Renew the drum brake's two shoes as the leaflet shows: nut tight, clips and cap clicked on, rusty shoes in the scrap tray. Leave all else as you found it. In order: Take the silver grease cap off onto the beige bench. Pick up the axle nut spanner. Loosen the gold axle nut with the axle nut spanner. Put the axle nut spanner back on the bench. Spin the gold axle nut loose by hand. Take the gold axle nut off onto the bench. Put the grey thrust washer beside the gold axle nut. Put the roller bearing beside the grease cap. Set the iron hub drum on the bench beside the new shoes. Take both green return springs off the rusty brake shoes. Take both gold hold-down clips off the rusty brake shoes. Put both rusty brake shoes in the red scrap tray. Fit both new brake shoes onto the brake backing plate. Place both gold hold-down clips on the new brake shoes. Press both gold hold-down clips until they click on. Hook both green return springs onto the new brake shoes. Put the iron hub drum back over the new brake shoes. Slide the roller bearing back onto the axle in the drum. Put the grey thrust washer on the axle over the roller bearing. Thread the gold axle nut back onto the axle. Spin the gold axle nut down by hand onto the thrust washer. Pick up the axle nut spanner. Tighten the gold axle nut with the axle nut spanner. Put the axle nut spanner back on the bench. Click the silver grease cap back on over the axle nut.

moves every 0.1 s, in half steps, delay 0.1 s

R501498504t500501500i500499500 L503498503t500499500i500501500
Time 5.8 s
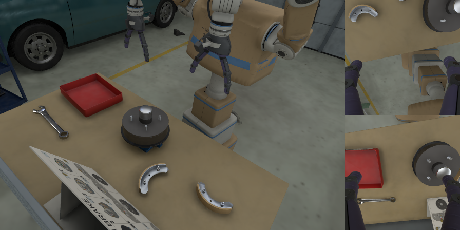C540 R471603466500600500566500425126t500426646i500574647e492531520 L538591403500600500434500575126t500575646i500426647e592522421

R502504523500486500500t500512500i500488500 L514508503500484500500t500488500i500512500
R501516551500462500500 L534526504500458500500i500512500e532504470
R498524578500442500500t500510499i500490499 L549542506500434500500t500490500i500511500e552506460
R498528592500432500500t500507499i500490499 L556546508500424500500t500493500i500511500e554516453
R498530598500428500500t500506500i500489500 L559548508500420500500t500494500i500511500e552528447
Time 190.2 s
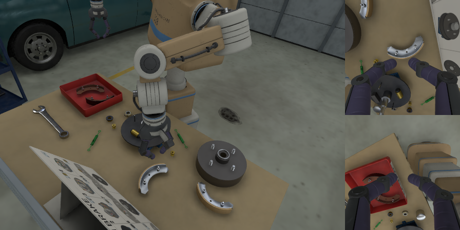C540 R415622542500600500591500541016t500484646i500516646e418534593 L505633357508599506418510443018t500518646i500483646e543545379

B478540536
B482533529
B487525521
B493514512
hold
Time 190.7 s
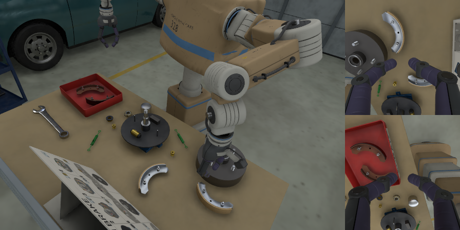C540 R432622517500600500585500552016t500484646i500516646e429535568 L544633345507600507426510434018t500518646i500483646e579545372

hold
hold
hold
hold
L503522502
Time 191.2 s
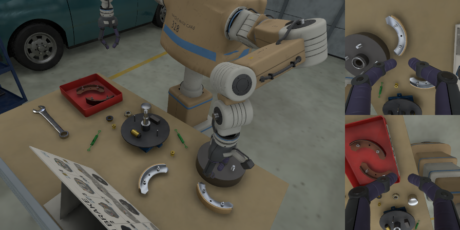C540 R432622517500600500585500552016t500484646i500516646e429535568 L544633345508599507426510434018t500518646i500483646e580545372

L500548503
L500562503
L502562501e492544491
L503564502e494554491
L505566504e489552494
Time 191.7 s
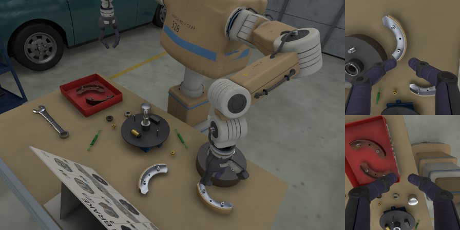C540 R432622517500600500585500552016t500484646i500516646e429534568 L544647345508599507426511434018t500518646i500483646e578554370

L503562502e488544496
L503564502e488550499
R500498503 L503562502e490552497
L503558502
L500532503
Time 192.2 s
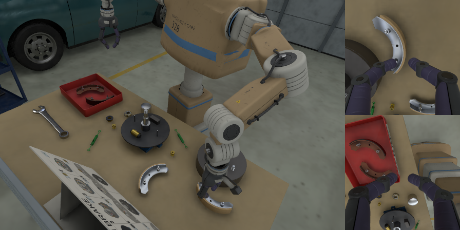C540 R432622517500600500585500552016t500484646i500516646e429535568 L545664345508599507426511434018t500518646i500483646e575566369

L500510503
hold
hold
hold
hold
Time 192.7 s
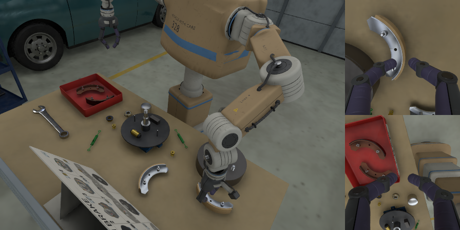C540 R432622517500600500585500552016t500484646i500516646e429535568 L545667345508599507426510434018t500518646i500483646e575567369

L502496501
hold
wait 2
L500518507500502500500
L498542513
L499550512500502500500
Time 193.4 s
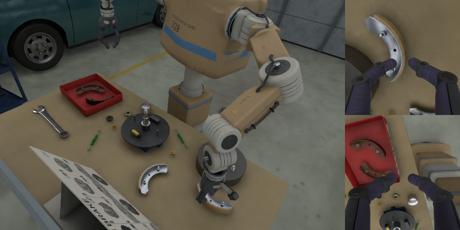C540 R432622517500600500585500552016t500484646i500516646e429535568 L545670346508599507425510434018t500518646i500483646e575568369

L500540507
L501522506
hold
hold
L502496501
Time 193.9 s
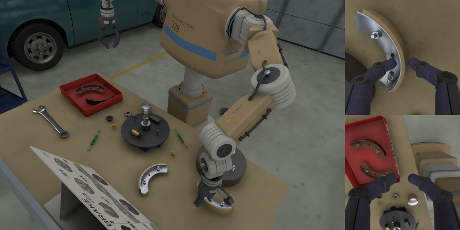C540 R432622517500600500585500552016t500484646i500516646e429535568 L545677347508599507425510435018t500518646i500483646e572573370

hold
hold
Lt500495500i500505500
hold
Lt500495500i500505500
Lt500495500i500505500
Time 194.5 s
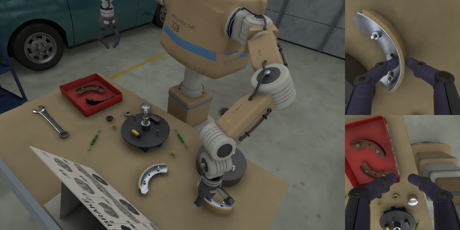C540 R432622517500600500585500552016t500484646i500516646e429535568 L545677347508599507425510435010t500513646i500487647e572573370

Lt500495500i500505500
Lt500495500i500505500
Lt500494497i500510496
Lt500482490i500527484
Lt500471481i500541469
Lt500469478i500543465
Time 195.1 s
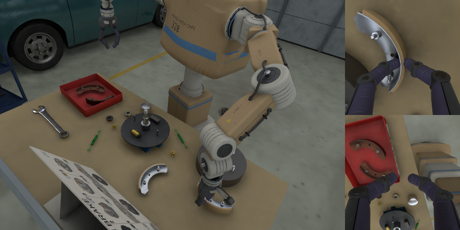C540 R432622517500600500585500552016t500484646i500516646e429535568 L545677347508599507425510435001t500508646i500491646e572573370

Lt500469479i500544465
Lt500470480
hold
hold
R486500469497474500500t500499500i500501500 L500454503
R472500434494446501500 L498412509
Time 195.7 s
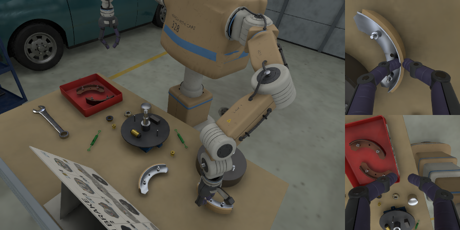C540 R431622515500600499582500557016t500483646i500516646e428535566 L545675347508599507425510435000t500507645i500491646e573572369

R462502407494426501500 L487386530499500502500
R459502397492418501500 L477384558499500502500
R458502396489416504500e504498411 L469392582498500503500
R455502397488414506500e511498408 L461400599498500503500e508446503
R457506403490416507500 L458408606498498503500e488436506
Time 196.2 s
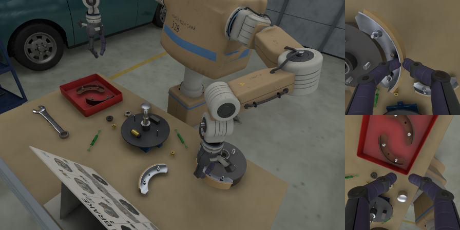C540 R421623489502600494526505596018t500483646i500517646e429534544 L538648361504600504425506435000t500507645i500491646e583558369

R463514413490422507500 L458410606498498503500e473432510
R472536437491446506500 L458410606498500503500e463434513
R483556462495472504500 L460410607498500503500e456424519
R492544487 L463418600499498502500e452424524
R500518497 L468430586499498502500e455438524
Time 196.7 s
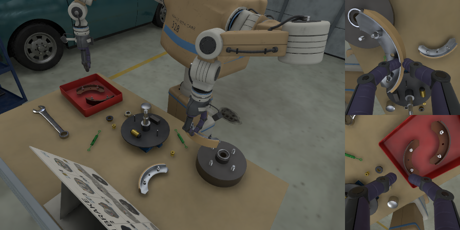C540 R415632475502600491486509599018t500483646i500517646e430539531 L529629384501600500425500434000t500507645i500491646e578543372

L482454554e471464516
L494478525
hold
hold
hold
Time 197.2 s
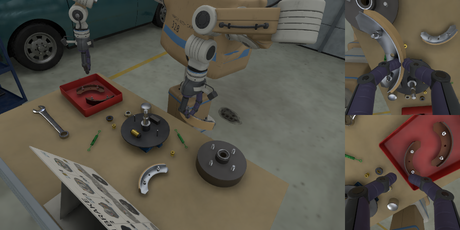C540 R414633474502600490486510599018t500483646i500517646e430540530 L525622393500600500426500433000t500507645i500491646e573535375

hold
R501496506
R501498506 L499498504
hold
hold
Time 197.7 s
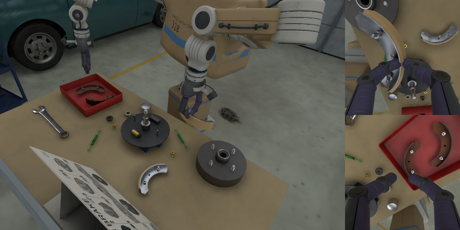C540 R414633475501599490486510599018t500483646i500517646e430540530 L525622394500600500425500433000t500507645i500491646e572535375

hold
B500501501
B500505507
L503496502 B500511519
B500520533
B500528546
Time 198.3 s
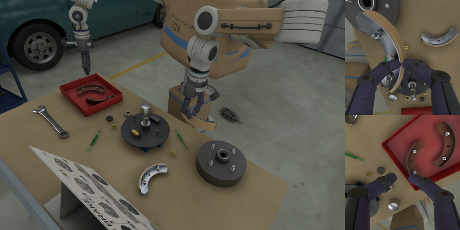C540 R417633468502599490483510598018t500483646i500517646e431540521 L530622391500600500428500431000t500507645i500491646e581535374

B500535558
B500540568
B500544574
B499548579
R503496503 B499548579
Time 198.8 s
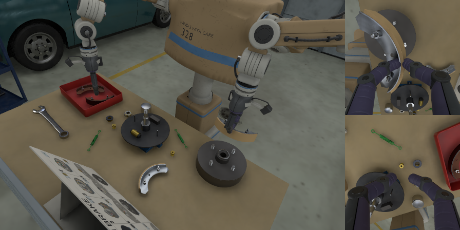C540 R437633431504599491464510593018t500483646i500517646e439540489 L563622378500600500443500418000t500507645i500491646e614535371

B499548580
B499545576
Lt500471481i500545464 B500540567
B500535558
B500529547
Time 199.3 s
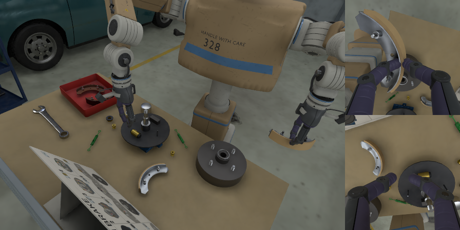C540 R475633388506600492441510580018t500483646i500517646e461540445 L611622371500600500467500406000t500507645i500491646e661535378

B500520533
B500512520
hold
hold
hold
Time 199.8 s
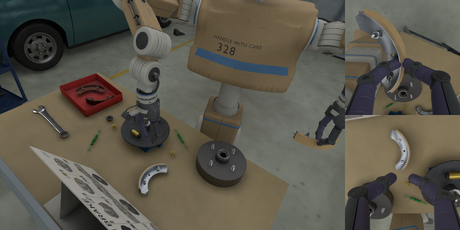C540 R493633375507600493432510573018t500483646i500517646e473540430 L630622372500600500477500403000t500507645i500491646e679535384

hold
hold
R501522504e497530491
R499548504
R497566503
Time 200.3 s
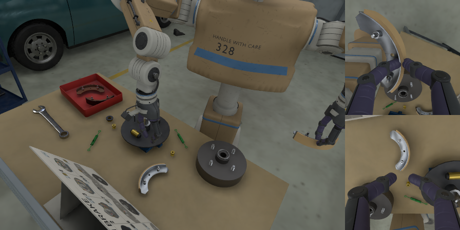C540 R493634375507600493433510573018t500483646i500517646e473542429 L630622372500600500477500403000t500507645i500491646e679535384

R499564503
R499564503
R499566504
R499566504e501558489
R499564504e503558491
